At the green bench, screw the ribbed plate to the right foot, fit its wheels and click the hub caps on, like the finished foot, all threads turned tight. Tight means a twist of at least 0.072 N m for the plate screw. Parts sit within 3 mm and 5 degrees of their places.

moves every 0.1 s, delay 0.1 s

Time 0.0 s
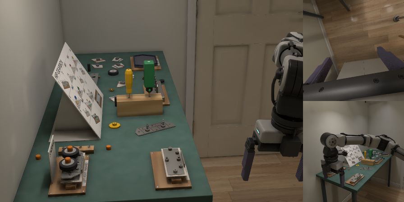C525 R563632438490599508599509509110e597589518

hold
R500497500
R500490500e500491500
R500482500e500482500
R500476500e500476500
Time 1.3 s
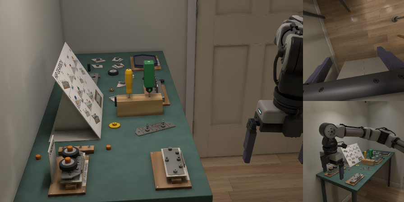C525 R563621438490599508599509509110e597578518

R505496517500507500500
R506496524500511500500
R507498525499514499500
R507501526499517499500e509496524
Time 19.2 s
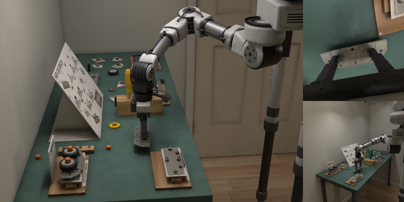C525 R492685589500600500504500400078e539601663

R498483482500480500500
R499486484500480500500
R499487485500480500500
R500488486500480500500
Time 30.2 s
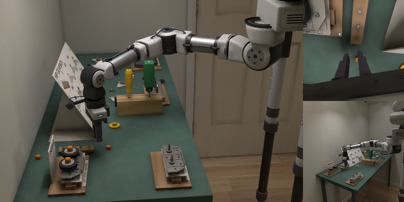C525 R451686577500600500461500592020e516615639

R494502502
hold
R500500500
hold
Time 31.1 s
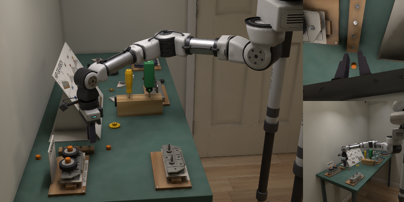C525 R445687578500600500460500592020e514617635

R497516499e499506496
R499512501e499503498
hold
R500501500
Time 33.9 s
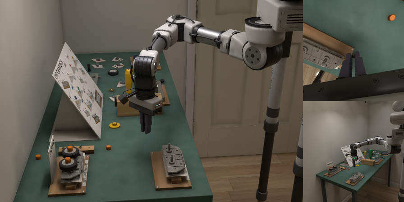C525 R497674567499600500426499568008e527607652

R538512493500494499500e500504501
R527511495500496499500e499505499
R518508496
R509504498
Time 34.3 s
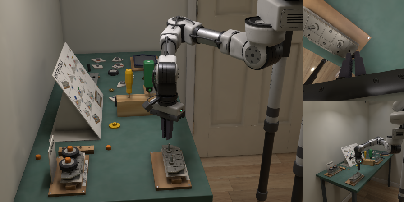C525 R513678565500600500420500560008e527608653

hold
R500500500
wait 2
R499501499
R498503498
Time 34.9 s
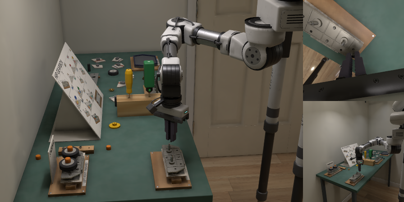C525 R516679564500600500420500560008e527609653

R497504497
R498504498
R499504499
R500505500
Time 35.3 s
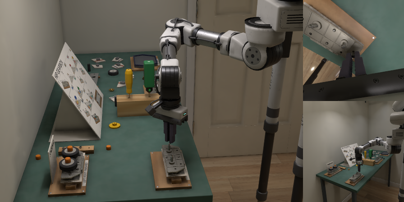C525 R515680563500600500420500560008e526610652

R500505500
R500505500
R500505500
R500505500
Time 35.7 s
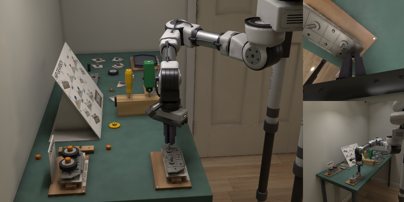C525 R515682563500600500420500560008e526611652

R500505500
R500505500
R500505500
hold
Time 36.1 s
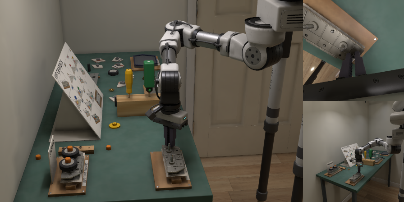C525 R515685563500600500420500560008e526612651

R500500500
hold
hold
hold
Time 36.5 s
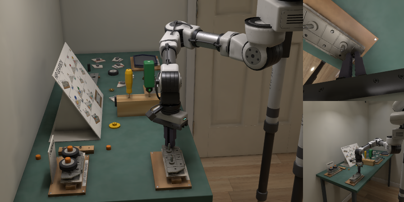C525 R515685563500600500420500560008e526612651

hold
hold
R499500500500500500510
R499500500500500500508
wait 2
R500500500
hold
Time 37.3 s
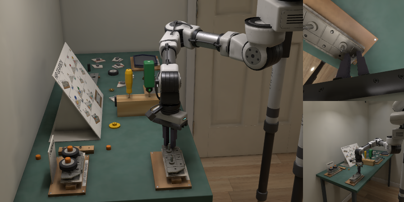C525 R515685563500600500420500560016e526612651

R500497500
R500490500
R498481501500501500500
R494472502500503500500
R485466503500506500500
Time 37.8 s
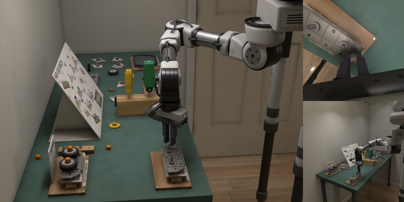C525 R514681563500600500420500560016e526610652

R471465505500510500500
R458471507500514500504e501485500
R449482510500517500500e498490496
R445494510500518500500e495496494
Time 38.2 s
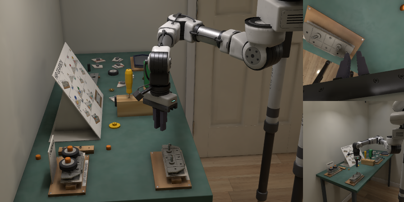C525 R504668565500600500428500570016e527604652

R443504510500518500500e492502491
R443511510500518500500e490506489
R444516510500518501500e488509486
R445519510500517501500e486512483
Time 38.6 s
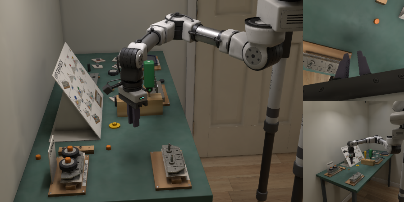C525 R482667569501600500448501585020e524604649

R446522510501517501500e486514482
R447523510501517501500e484514478
R448525509500517501500e484515477
R451525509500515501500e485514476
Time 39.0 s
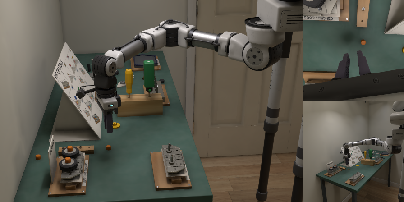C525 R460675573501600500470500595020e518609642

R459523507500513501500
R469519506501511501500
R478513503500509501500
R487509502500506501500
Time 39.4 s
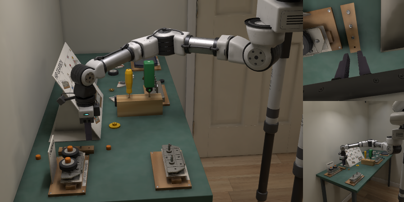C525 R443684577500600500489500599020e513615633

R494505501
hold
hold
hold
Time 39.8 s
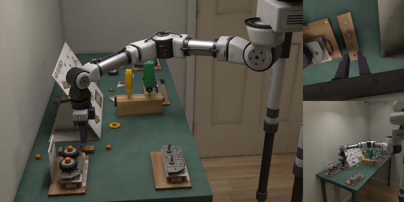C525 R439686577500600500494500600020e512617631

R493502499
R488504499
R489511498
R495516499
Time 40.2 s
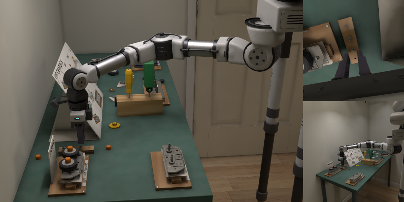C525 R436687577500600500494500600020e511617628

R499516500
R500511500
R500506500
hold
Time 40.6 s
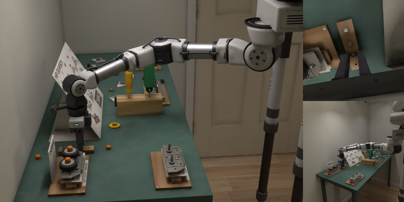C525 R436693577500600500494500600020e511621627

hold
R500499500500500500480
hold
hold
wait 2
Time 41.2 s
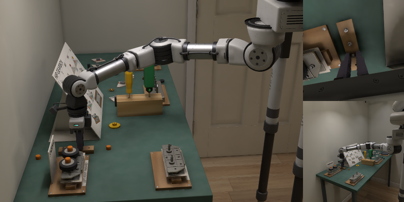C525 R436693577500600500494500600009e511621626

hold
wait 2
R500493500e498493499
R502486499e501489503
R512480497500499500500e503487510
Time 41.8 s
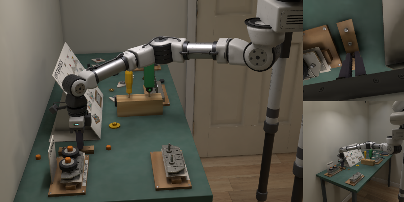C525 R436691577500600500494500600008e511620627

R525479495500497500500e507487518
R536474493500496499500e510484524
R542468491500494499500e512479524
R545468490500493499500
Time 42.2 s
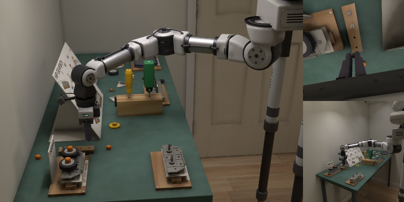C525 R446682575499600500490500600008e513614633

R544463490500492499500
R545466491500492499500
R545465490500491499500e512481516
R546468490500490499500e511480513
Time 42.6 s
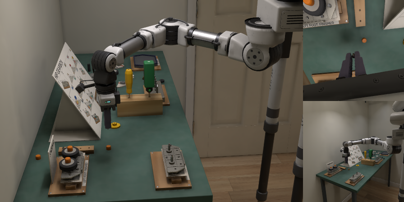C525 R464668571499600500479499598008e519607642

R547470489500489499500e511481512
R550475489500489499500e510485510
R552480488499489499500e510488510
R554489488500488499500e507493507
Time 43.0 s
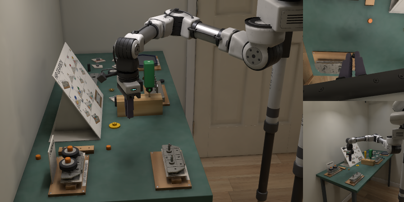C525 R484657566499600501465499594008e523599647

R554500488500488499500e505498506
R552514489500490500500e502505503
R548525489499492499500e500510503
R542534490499493499500
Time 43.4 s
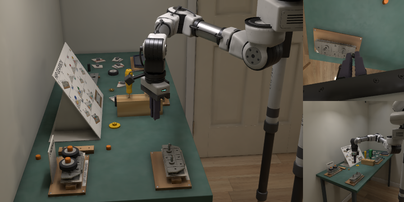C525 R505659562499600501451499587008e526598649

R536539492500495499500
R528538494500497500500
R521532495500498500500
R514523497
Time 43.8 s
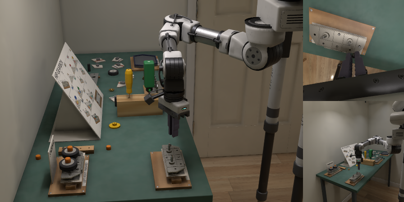C525 R518674559500600500446500584008e524605648

R509516498500499500500
R504509499
hold
hold
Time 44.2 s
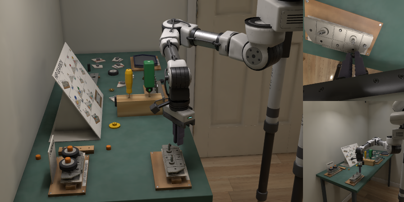C525 R521679558500600500445500583008e522609647

hold
R499501500e500496500
R497502499
R497503498
R497504498
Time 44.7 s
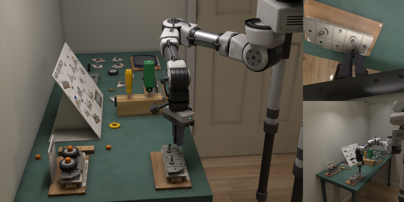C525 R521680557500600500445500583008e522608647

R499505499
R500505500
R500505500
R500505500
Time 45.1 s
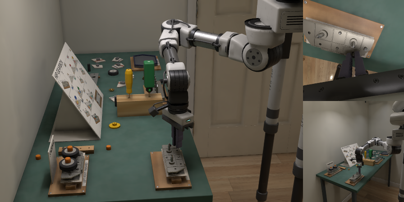C525 R520682557500600500445500583008e522609646

R500505500
R500505500
R500505500
R500504500
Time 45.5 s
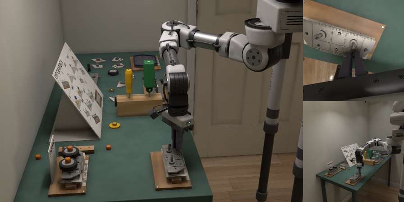C525 R520684557500600500445500583008e522611646

R500504500
R500500500
hold
hold
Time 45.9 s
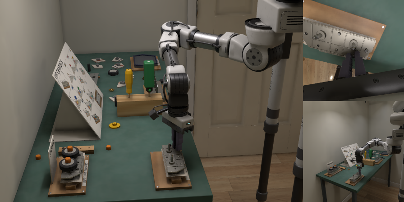C525 R520684557500600500445500583008e522611646

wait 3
R500499500
hold
R500498500
hold
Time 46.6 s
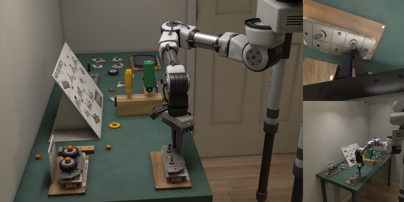C525 R520684557500600500445500583008e522611646

hold
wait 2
R500501500
hold
R500501500
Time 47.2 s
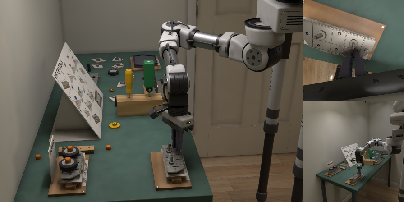C525 R520684557500600500445500583008e522611646

R500501500
R501501499
R501501499
R501501500
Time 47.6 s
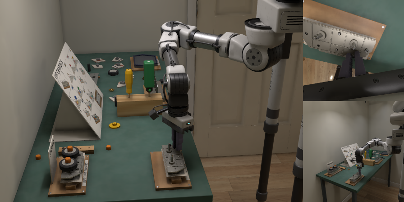C525 R521684557500600500445500583008e522611646

R501501502
R500502502
hold
hold
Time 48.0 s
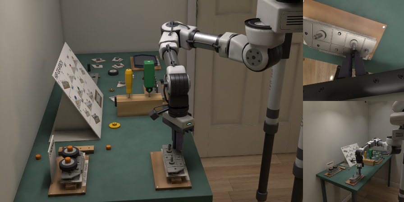C525 R521685557500600500445500583008e522611646

R499501502
R499501501
hold
R499501500
hold
R500501500
R500501501
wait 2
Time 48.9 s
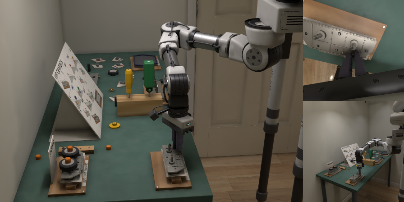C525 R521685557500600500445500583008e521611646

hold
hold
R500500501
R500499501
hold
R500498501
hold
hold
R500500500500500500500
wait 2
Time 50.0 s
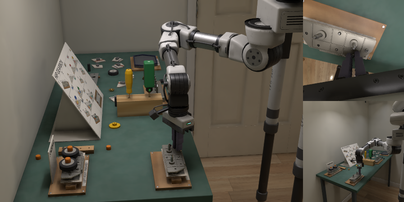C525 R521684557500600500445500583008e522611646

hold
R500500500500500500510
R500500500500500500508
hold
hold
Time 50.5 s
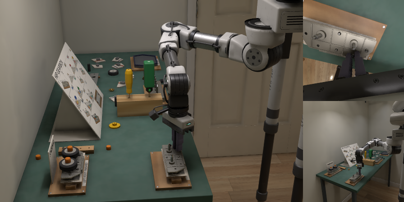C525 R521685557500600500445500583009e522612646

hold
R500494500
R499486501
R495475502500501500500
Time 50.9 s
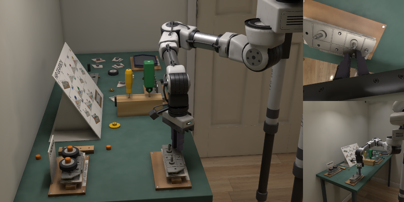C525 R521683557500600500445500583016e522611646

R490468503500502500500
R478465505500505500500
R464467508500507500504e506482504
R452476510501508500500e503488502
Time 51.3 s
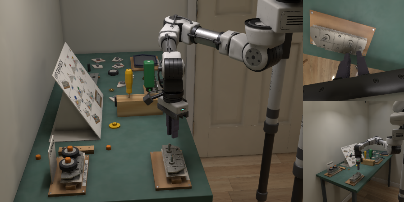C525 R515671559500600500449500586016e523606648

R446486511500509500500e501494500
R443497512500509500500e498502498
R442503513500509500500e495504494
R443509512500509500500e492505490
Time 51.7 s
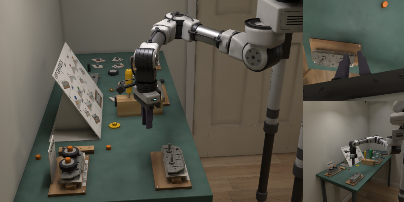C525 R493666563500600500459500591020e524603649

R443512512500509500500
R444515512500509501500
R444517512501509501500e487511483
R445520512501509501500e487512482
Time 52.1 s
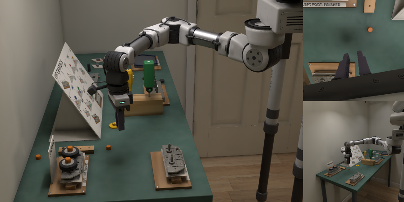C525 R470670568501600500471501596020e521606644

R445521511500509501500e486512479
R447523511500509501500e486515477
R448523511500508501500e484515473
R454521509501508501500e486513472
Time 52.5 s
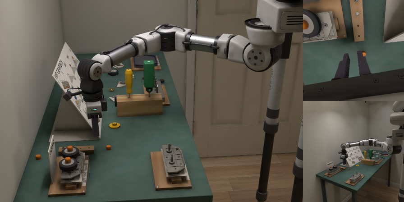C525 R448678573501600500484500599020e515611636

R461519508501507501500
R471515506500505501500
R480511504500504501500
R489507502
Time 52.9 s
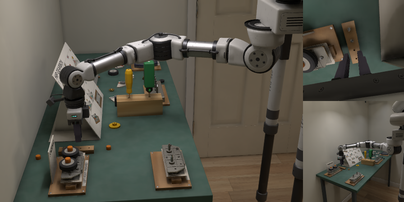C525 R434685577501600500492501600020e510617626

hold
hold
hold
R493502499
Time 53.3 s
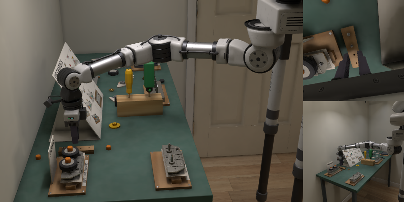C525 R432686577500600500494500600020e509618623

R487505498
R488512498
R494517499
R499516500e499505496
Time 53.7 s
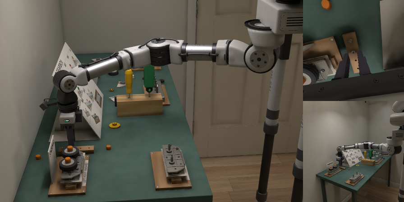C525 R428689576500600500494500600020e508620619

R500511499
R500505500
hold
hold
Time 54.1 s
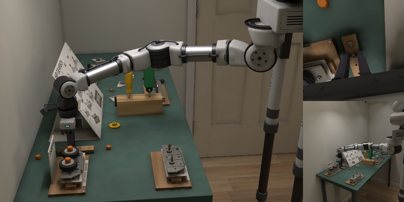C525 R428693576500600500494500600020e507621618

R500499500500500500480
hold
hold
hold
hold
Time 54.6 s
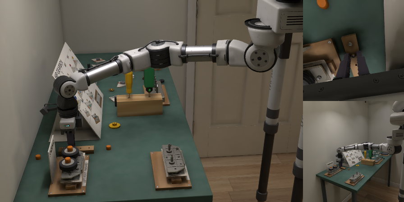C525 R428693576500600500494500600009e507621618

hold
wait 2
R500493500
R500484500
R503472499
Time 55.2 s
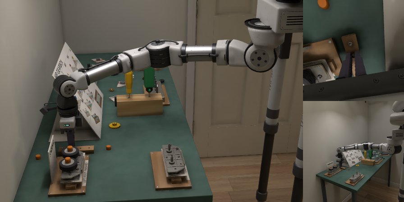C525 R428691576500600500494500600008e507621618

R509464496
R517457492
R527454489e508471520
R536457485
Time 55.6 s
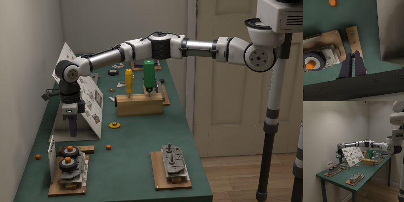C525 R433676574500600500494500600008e509615622

R543463483
R548470480
R551476479e510483518
R552482478e509485515
